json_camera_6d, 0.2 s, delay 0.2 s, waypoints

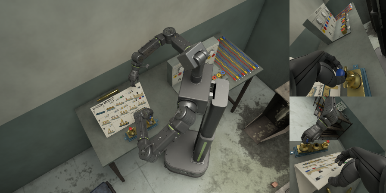R -66 -101 1692, 9 51 85, -46 78 -42, 39, tips 13 13 105, 20 65 105, 5 65 105, -8 34 55, -18 33 50. L 39 155 1726, 7 52 85, -48 76 -43, 17, tips 13 -24 105, 20 -53 105, 4 -54 105, -9 -36 47, -18 -35 42. Base. Camera 1692, -8 -52 -85
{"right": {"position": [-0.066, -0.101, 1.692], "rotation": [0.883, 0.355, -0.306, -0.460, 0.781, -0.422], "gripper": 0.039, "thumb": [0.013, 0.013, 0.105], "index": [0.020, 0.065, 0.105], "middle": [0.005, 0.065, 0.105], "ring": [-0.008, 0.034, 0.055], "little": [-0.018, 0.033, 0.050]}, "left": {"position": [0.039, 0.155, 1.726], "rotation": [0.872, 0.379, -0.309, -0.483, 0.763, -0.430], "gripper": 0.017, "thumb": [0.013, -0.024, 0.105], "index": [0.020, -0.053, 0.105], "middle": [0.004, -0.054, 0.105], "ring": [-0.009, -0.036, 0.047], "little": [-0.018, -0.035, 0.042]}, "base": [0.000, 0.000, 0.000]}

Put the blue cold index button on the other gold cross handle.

{"right": {"position": [-0.067, -0.100, 1.692], "rotation": [0.883, 0.355, -0.306, -0.460, 0.781, -0.422], "gripper": 0.040, "thumb": [0.013, 0.013, 0.105], "index": [0.019, 0.066, 0.105], "middle": [0.005, 0.067, 0.105], "ring": [-0.008, 0.034, 0.055], "little": [-0.018, 0.033, 0.050]}, "left": {"position": [0.039, 0.155, 1.728], "rotation": [0.874, 0.377, -0.307, -0.481, 0.765, -0.428], "gripper": 0.003, "thumb": [0.013, -0.038, 0.100], "index": [0.019, -0.046, 0.103], "middle": [0.005, -0.049, 0.103], "ring": [-0.009, -0.036, 0.046], "little": [-0.018, -0.034, 0.043]}, "base": [0.000, 0.000, 0.000]}
